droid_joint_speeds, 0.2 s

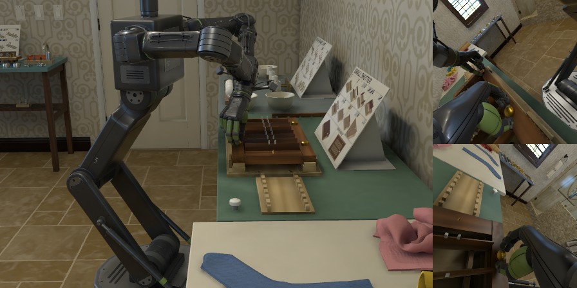R joints 96 20 -119 106 -87 100 8, 377 -156 73, 0 -1 -100, -22 -98 1, 27, tips 15 26 124, 24 67 125, 6 68 126, -10 40 66, -21 39 59. L joints 95 51 -121 127 89 -31 -22, 313 90 72, 0 0 -100, 1 100 0, 26, tips 14 -26 124, 24 -68 125, 6 -67 125, -10 -40 66, -22 -40 59. Torso joints 434. Base. Camera 766 -1799 588, -26 92 -30, 96 27 -2

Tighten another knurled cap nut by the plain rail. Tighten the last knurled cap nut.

[0.06, -0.03, -0.16, 0.40, -0.61, -0.09, -0.53, 0.73, 0.000, 0.000, 0.000, 0.000, 0.000, 0.000, 0.000, 0.000, 0.000, 0.000, 0.000, 0.000, 0.000, 0.000, 0.000, -0.80, 0.35, 0.70, 0.37, -1.84, -0.39, 2.18, 0.72, 0.000, 0.000, 0.000, 0.000, 0.000, 0.000, 0.000, 0.000, 0.000, 0.000, 0.000, 0.000, 0.005, 0.005, 0.003, 0.003, 0.000, 0.000, 0.00]
